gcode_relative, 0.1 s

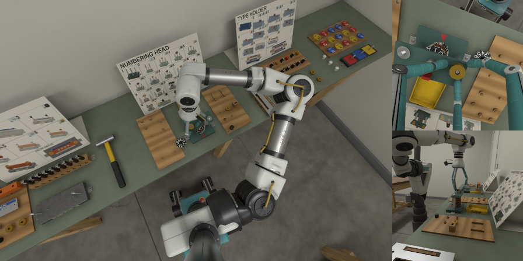R 436 -109 126, 0 0 -100, 6 100 0, 40, tips 0 -27 200, 23 13 199, -23 13 200. Camera 142 -26 868, 34 -12 -93, -35 -94 0

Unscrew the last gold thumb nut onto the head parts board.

G91 G1 X0.3 Y0.2 Z0.1 A0.0 B0.0 C0.0 S38.1
M100 (thumb) 0.0 2.0 0.0
M100 (index) -1.1 -0.5 0.0
M100 (middle) 2.3 -0.9 -0.1
